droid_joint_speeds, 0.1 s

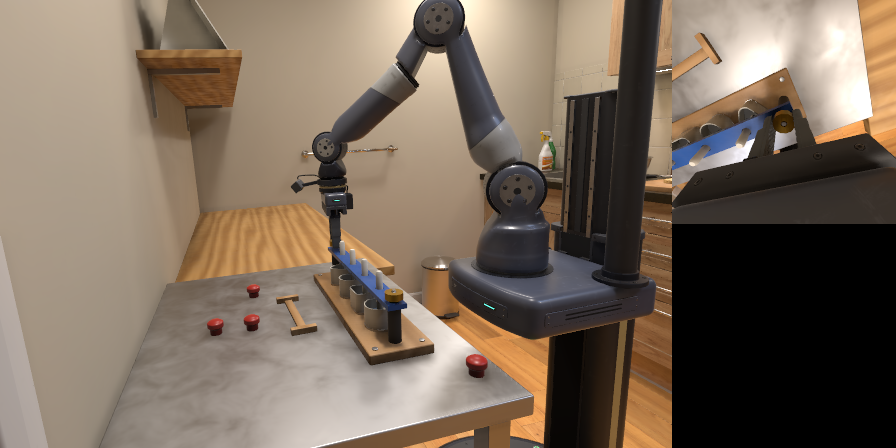R joints 32 29 100 0 52 157, 396 -206 103, 0 0 -100, -15 -99 0, 27. Torso joints 529. Base. Camera 644 725 342, -26 -95 -20, -96 27 -6

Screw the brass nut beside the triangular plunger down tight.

[0.00, 0.00, 0.00, 0.00, 0.00, 0.24, 0.86, 0.000, 0.000, 0.000, 0.00]
